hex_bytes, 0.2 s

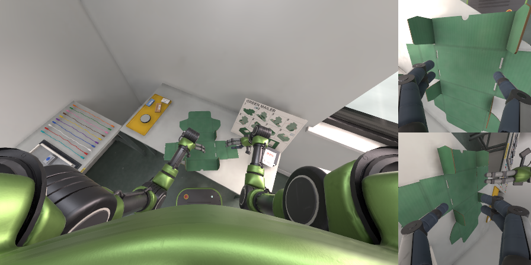R 211 834 337, -77 64 2, -64 -77 2, 60, tips 0 -39 145, 12 38 146, -12 38 146. L -26 887 321, 37 93 -2, -93 37 3, 110, tips 0 64 146, 12 -63 147, -12 -63 147. Base. Head 0 62. Camera 992, 0 88 47, 100 0 0

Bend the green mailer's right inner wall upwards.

7FE80480380080080086780080080080080080080080080073D81D90262D7F37C2203800800800800800800800800800800800800800800
